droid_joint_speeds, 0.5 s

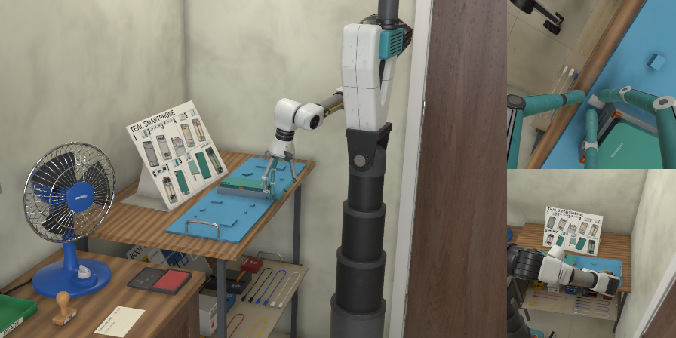R joints 34 56 -82 133 32 -80 71, 365 -175 24, 16 2 -99, 98 15 16, 18, tips 0 -16 199, 13 8 199, -14 8 199. Torso joints 499. Base. Camera -507 1681 809, 43 -84 -32, -89 -46 1

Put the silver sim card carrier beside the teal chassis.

[0.09, -0.10, 0.09, -0.11, 0.36, -0.15, 0.08, 0.89, 0.000, 0.000, 0.000, 0.000, 0.000, 0.000, 0.000, 0.000, 0.000, 0.000, 0.000, 0.000, 0.000]
